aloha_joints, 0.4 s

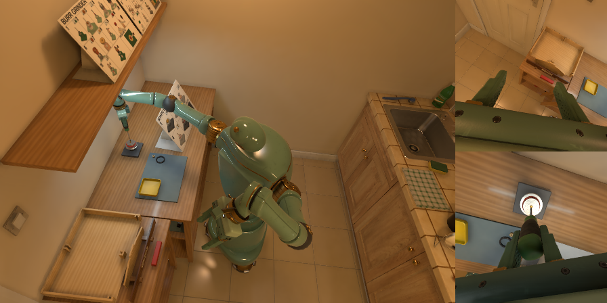R joints 113 81 -90 48 -141 126 -61, 372 -728 1029, 0 0 -100, -30 -95 0, 29. L joints 138 38 -68 71 -126 125 -30, 532 227 1416, 59 -31 -74, -47 -88 0, 76. Torso joints 290. Camera 738 479 2195, -46 -44 -77, -75 66 7
[2.402, 0.655, -1.183, 1.233, -2.201, 2.187, -0.521, 0.69, 1.965, 1.416, -1.576, 0.835, -2.469, 2.198, -1.059, 0.26, 0.290]

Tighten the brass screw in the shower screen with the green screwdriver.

[2.403, 0.655, -1.183, 1.233, -2.200, 2.187, -0.522, 0.69, 1.999, 1.418, -1.620, 0.839, -2.449, 2.180, -1.975, 0.00, 0.290]
